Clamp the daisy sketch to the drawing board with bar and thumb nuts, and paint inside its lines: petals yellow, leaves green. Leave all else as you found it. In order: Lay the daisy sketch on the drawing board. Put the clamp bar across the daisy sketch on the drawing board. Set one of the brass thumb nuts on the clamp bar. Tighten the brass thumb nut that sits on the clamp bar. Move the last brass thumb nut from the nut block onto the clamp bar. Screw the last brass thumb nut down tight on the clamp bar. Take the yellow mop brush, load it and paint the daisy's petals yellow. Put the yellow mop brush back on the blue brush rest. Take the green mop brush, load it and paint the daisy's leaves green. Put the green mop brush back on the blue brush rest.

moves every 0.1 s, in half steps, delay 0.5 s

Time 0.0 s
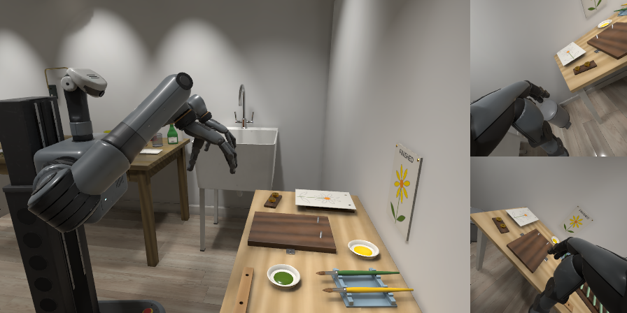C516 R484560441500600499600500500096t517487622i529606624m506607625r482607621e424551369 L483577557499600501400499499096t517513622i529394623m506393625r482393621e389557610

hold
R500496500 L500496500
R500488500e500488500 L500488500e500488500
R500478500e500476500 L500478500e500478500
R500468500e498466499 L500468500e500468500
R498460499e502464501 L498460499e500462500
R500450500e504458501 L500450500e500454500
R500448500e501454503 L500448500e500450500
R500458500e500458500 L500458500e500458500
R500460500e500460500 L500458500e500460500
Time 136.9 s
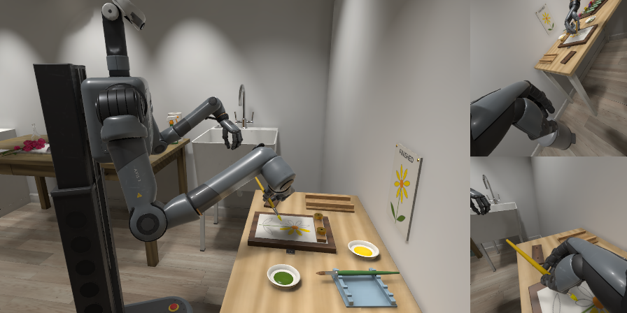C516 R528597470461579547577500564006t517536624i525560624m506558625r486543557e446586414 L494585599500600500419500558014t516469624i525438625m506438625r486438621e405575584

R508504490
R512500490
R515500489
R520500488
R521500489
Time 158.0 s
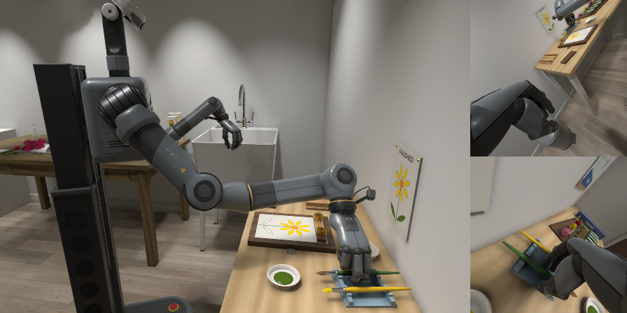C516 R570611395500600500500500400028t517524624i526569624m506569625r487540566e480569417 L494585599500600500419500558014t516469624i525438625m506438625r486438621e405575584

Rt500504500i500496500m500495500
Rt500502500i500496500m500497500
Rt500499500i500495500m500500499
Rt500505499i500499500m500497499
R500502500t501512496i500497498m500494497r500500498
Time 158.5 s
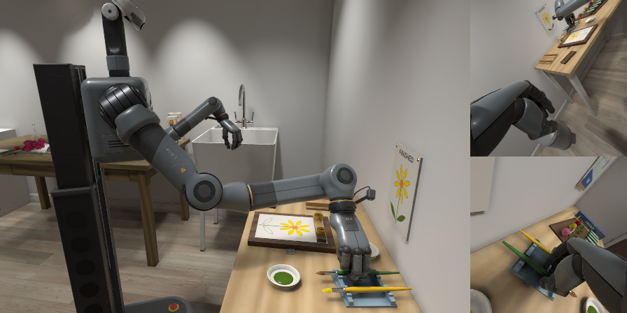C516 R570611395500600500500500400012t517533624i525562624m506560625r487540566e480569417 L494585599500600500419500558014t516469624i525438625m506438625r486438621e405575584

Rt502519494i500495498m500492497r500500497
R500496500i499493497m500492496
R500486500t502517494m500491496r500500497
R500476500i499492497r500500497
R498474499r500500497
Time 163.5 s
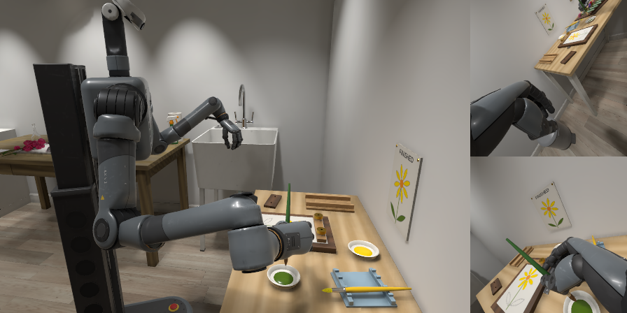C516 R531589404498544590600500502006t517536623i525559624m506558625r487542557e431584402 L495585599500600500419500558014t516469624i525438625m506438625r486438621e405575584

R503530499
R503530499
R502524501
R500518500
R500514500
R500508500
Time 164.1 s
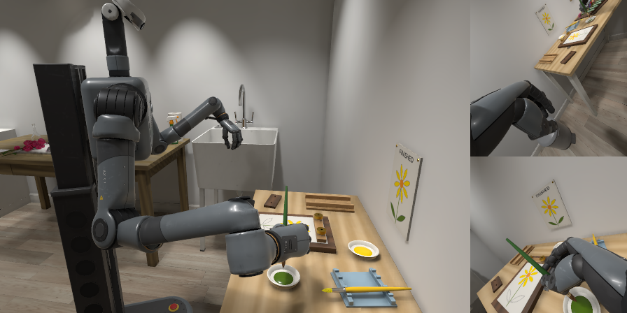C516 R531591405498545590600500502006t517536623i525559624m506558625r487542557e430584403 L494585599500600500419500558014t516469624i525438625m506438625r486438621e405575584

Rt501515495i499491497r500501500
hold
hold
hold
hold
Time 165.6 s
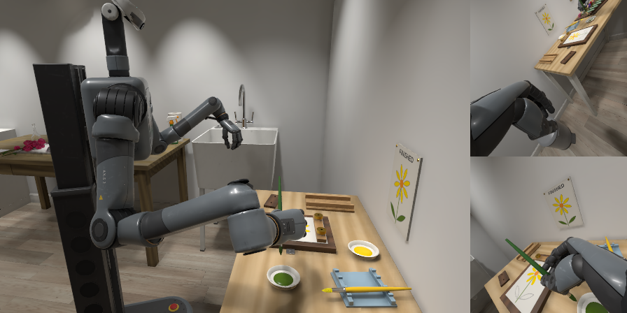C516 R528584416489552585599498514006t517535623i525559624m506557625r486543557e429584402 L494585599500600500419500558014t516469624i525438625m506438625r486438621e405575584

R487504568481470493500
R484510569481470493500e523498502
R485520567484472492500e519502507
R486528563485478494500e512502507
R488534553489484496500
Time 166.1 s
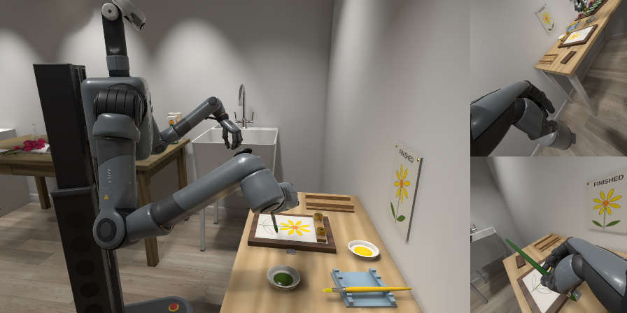C516 R524582433472566570592497539006t517535623i525559624m506557625r486543557e432583400 L494585599500600500419500558014t516469624i525438625m506438625r486438621e405575584

R491536540494492498500
R494538528498496499500
R495534519
R496520511
hold
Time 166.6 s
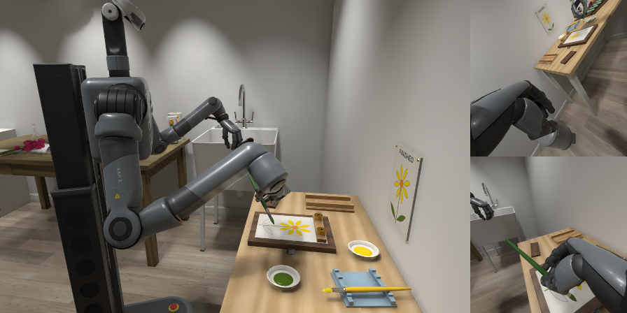C516 R520589451461578549578500562006t517535623i525559624m506557625r486543557e437583401 L494585599500600500419500558014t516469624i525438625m506438625r486438621e405575584

hold
hold
R500516500
R497528501
R498520506
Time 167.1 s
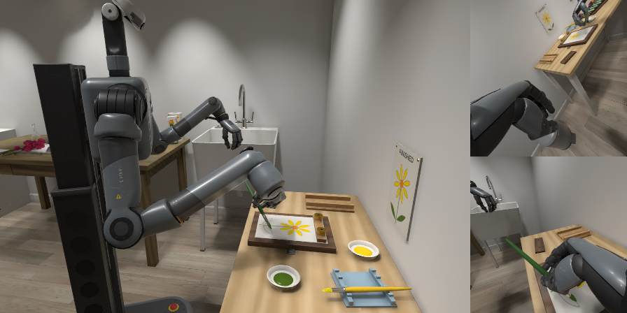C516 R519596456461579547577500563006t517535623i525559624m506557625r486543557e436584403 L494585599500600500419500558014t516469624i525438625m506438625r486438621e405575584

R498504510
R497500514
R497500514
R496500516
R495500518
R493500519
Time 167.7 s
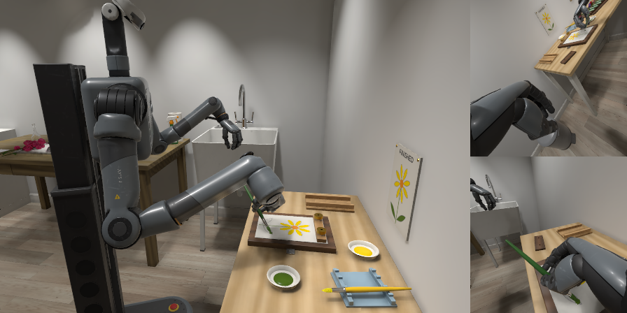C516 R518600456461579548577500563006t517535623i525559624m506557625r486543557e434584403 L494585599500600500419500558014t516469624i525438625m506438625r486438621e405575584

R488498519
R486500520m500492497
R487500518
R492500510
hold
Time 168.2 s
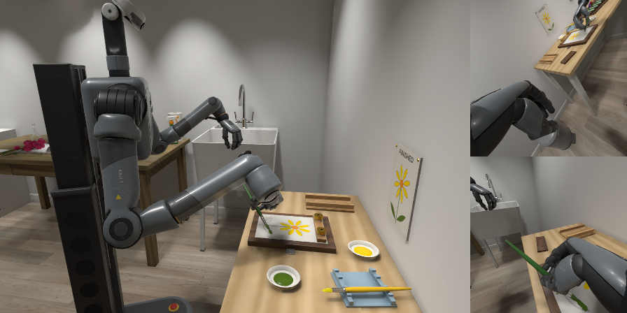C516 R517600461461579547577500563006t517535623i525559624m506557625r486543557e434585405 L494585599500600500419500558014t516469624i525438625m506438625r486438621e405575584

R502500490
R505500481
R505500476
R507500477
R508502479
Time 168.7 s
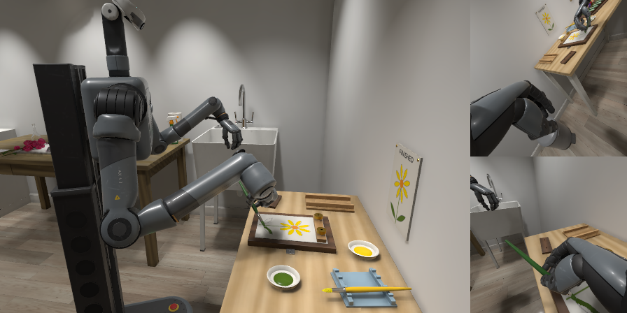C516 R515600465461579547577500563006t517535623i525559624m506557625r486543557e432585406 L494585599500600500419500558014t516469624i525438625m506438625r486438621e405575584

R508500484
R508500486
R509500486
R509500488
R506498490
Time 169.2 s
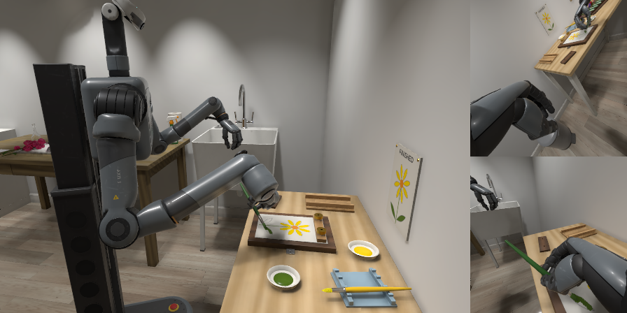C516 R516600460461579548577500563006t517535623i525559624m506557625r486543557e433585404 L494585599500600500419500558014t516469624i525438625m506438625r486438621e405575584

R505488493
R502480501e507502505
R502482522
R503490542
R506496552
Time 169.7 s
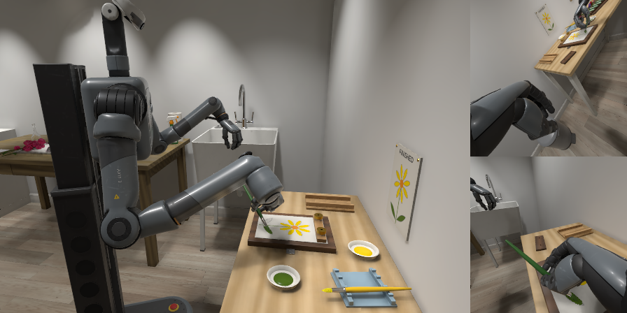C516 R518600456461579548577500563006t517535623i525559624m506557625r486543557e434584403 L494585599500600500419500558014t516469624i525438625m506438625r486438621e405575584

R508498557
R508500559
R506502558
R506502552
R506502541
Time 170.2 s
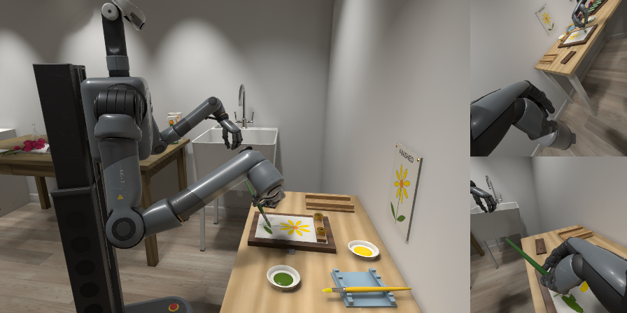C516 R519596462461579548577500563006t516535623i525559624m506558625r486543557e437585405 L494585599500600500419500558014t516469624i525438625m506438625r486438621e405575584

R502504522
R500506506
hold
hold
hold
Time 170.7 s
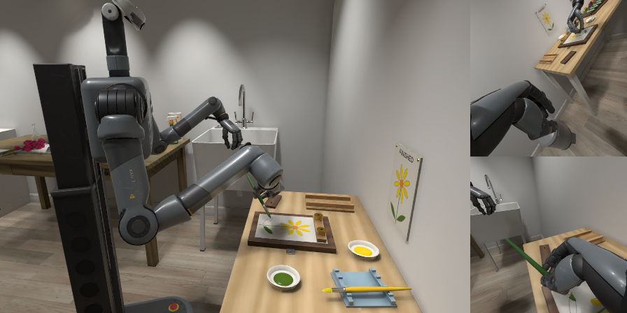C516 R521596476460579547577501563006t516535623i525559624m506558625r486543557e441586410 L494585599500600500419500558014t516469624i525438625m506438625r486438621e405575584

R501508498
R500516496
R496512494
R490504492
R488500491
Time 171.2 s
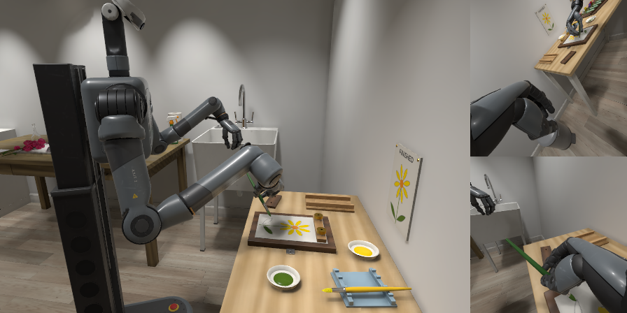C516 R521597478461579548577500563006t516535623i525559624m506558625r486543557e442586411 L494585599500600500419500558014t516469624i525438625m506438625r486438621e405575584

R488500491
R486500491
R485500488
R487500484
R487500482
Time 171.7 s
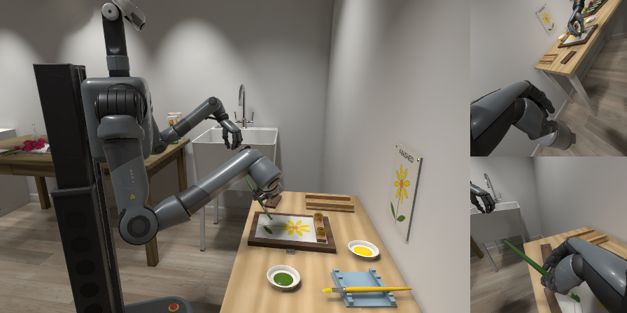C516 R520599477461579548577500563006t516535623i525559624m506558625r486543557e439586410 L494585599500600500419500558014t516469624i525438625m506438625r486438621e405575584

R486500480e482500497
R486500480
hold
R501500498
R509500505
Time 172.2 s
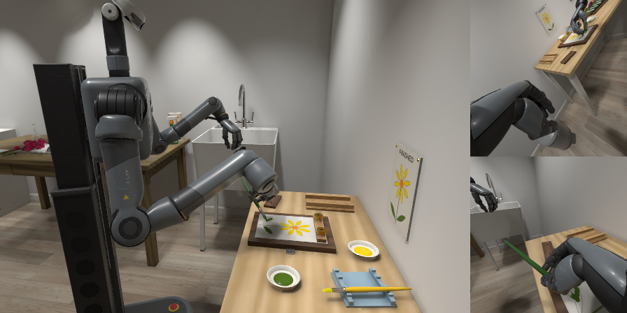C516 R516599473461579548577500563006t516535623i525559624m506558625r486543557e435586408 L494585599500600500419500558014t516469624i525438625m506438625r486438621e405575584

R517500511
R518500513
R518500515
R515500516
R512500513
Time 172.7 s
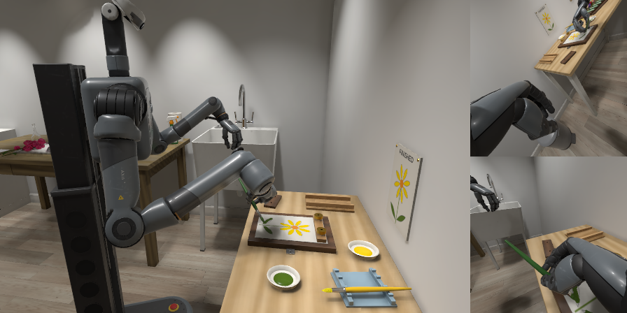C516 R515599471461579548577500563006t516535623i525559624m506557625r486543557e434586408 L494585599500600500419500558014t516469624i525438625m506438625r486438621e405575584

R510500512
R508500514
R506500513
R505498510
R504486506
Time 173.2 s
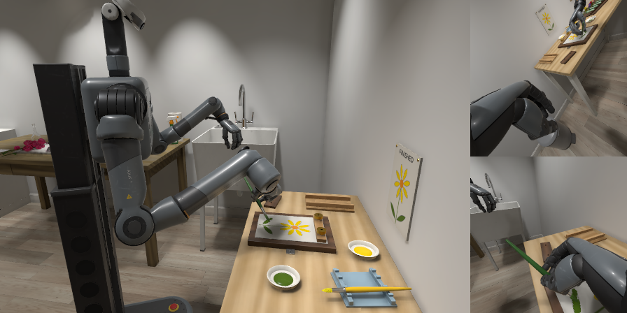C516 R519599475460579548577501563006t516535623i525559624m506557625r486543557e438586410 L494585599500600500419500558014t516469624i525438625m506438625r486438621e405575584

R501474503
R500462500
R498454499
R498442499
R500434500
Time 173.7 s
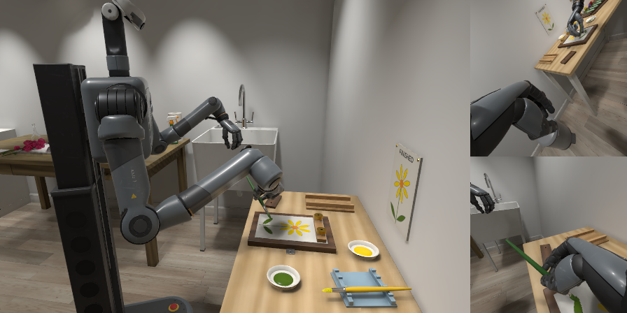C516 R522598478461579548577500563006t516535623i525559624m506557625r486543557e441586411 L494585599500600500419500558014t516469624i525438625m506438625r486438621e405575584

R500444500
R500458500e519496505
R501478498e510500506
hold
hold
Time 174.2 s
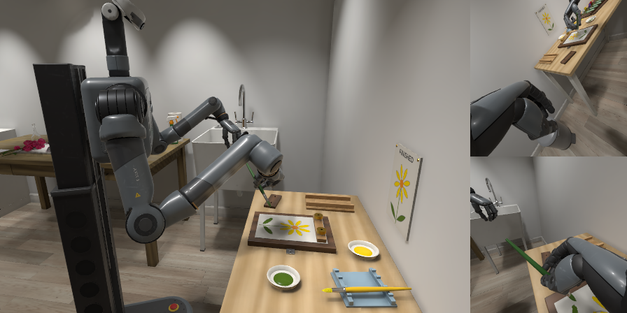C516 R521586478461579548578500563006t516535623i525559624m506557625r486543557e445585410 L494585599500600500419500558014t516469624i525438625m506438625r486438621e405575584

R500500500
R501500498
R506502490496508500500
R511504476492518503500
R515508467490526505500
R519510460488532504500
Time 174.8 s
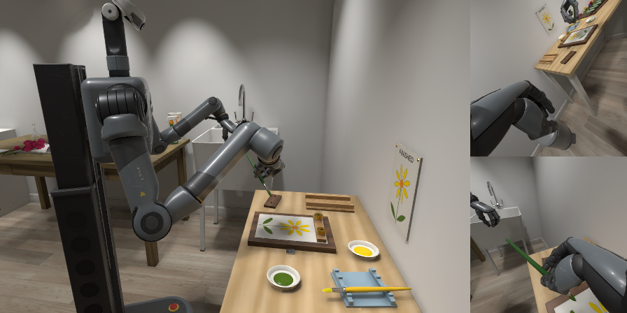C516 R522579478461579548578500563006t516535623i525559624m506557625r486543557e449585411 L494585599500600500419500558014t516469624i525438625m506438625r486438621e405575584

R522508459487534506500
R523508457487536506500
R522510459487534506500
R522510459487534506500
R522510459485534505500t503515495m500491496
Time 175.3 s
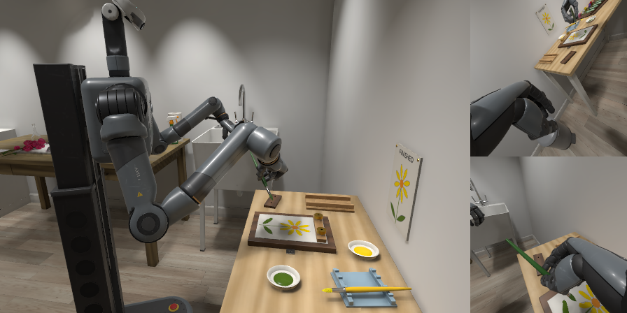C516 R525580471467581548588507548006t516535623i525559624m506557625r486543557e446584409 L494585599500600500419500558014t516469624i525438625m506438625r486438621e405575584

R520510458485534505500
R520510458487534506500
R521508461487534506500
R523508462487534506500
R522510459485534505500
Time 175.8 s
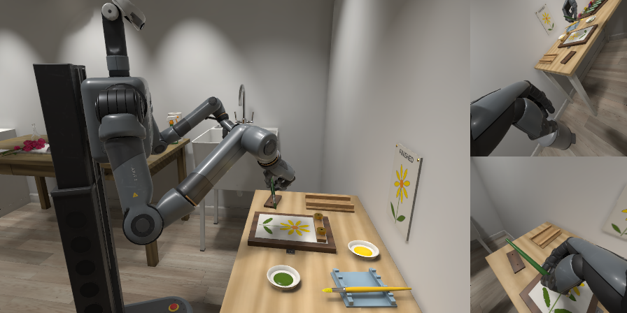C516 R532583460479586547598516515006t517535623i525559624m506557625r486543557e445584406 L494585599500600500419500558014t516469624i525438625m506438625r486438621e405575584

R521510461485532505500
R522508459487532506500
R524508460487534506500
R521510461485534505500
R521510461485534505500
